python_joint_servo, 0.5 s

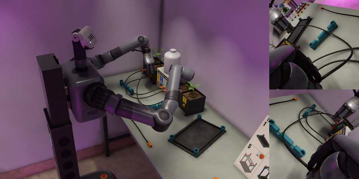R joints 55 48 -38 100 93 -79 -42, 580 -76 146, 9 -1 -100, -6 100 -1, 8, tips 18 37 122, 25 61 124, 6 62 124, -14 43 56. L joints 41 52 -13 90 95 -100 -65, 583 274 145, 9 1 -100, 11 99 2, 8, tips 16 -33 123, 24 -56 125, 6 -59 125, -13 -42 57. Torso joints 589. Base. Camera -247 -1311 1060, 36 78 -51, 91 -42 -1
right.servo_j([0.952, 0.831, -0.655, 1.741, 1.624, -1.384, -0.731])
right.gripper.move(0.008)
right.move_thumb(0.018, 0.037, 0.122)
right.move_index(0.025, 0.061, 0.124)
right.move_middle(0.006, 0.062, 0.124)
right.move_ring(-0.014, 0.043, 0.056)
left.servo_j([0.712, 0.907, -0.222, 1.564, 1.657, -1.746, -1.132])
left.gripper.move(0.008)
left.move_thumb(0.016, -0.033, 0.123)
left.move_index(0.024, -0.056, 0.125)
left.move_middle(0.006, -0.059, 0.125)
left.move_ring(-0.013, -0.042, 0.057)
torso.move(0.589)
base.move(0.000, 0.000, 0.000)

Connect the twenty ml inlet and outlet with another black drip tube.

right.servo_j([0.951, 0.816, -0.666, 1.713, 1.621, -1.384, -0.767])
right.gripper.move(0.000)
right.move_thumb(0.019, 0.055, 0.115)
right.move_index(0.024, 0.051, 0.121)
right.move_middle(0.006, 0.051, 0.120)
right.move_ring(-0.013, 0.042, 0.057)
left.servo_j([0.713, 0.896, -0.235, 1.549, 1.643, -1.740, -1.163])
left.gripper.move(0.000)
left.move_thumb(0.019, -0.058, 0.115)
left.move_index(0.023, -0.045, 0.120)
left.move_middle(0.006, -0.047, 0.120)
left.move_ring(-0.013, -0.041, 0.057)
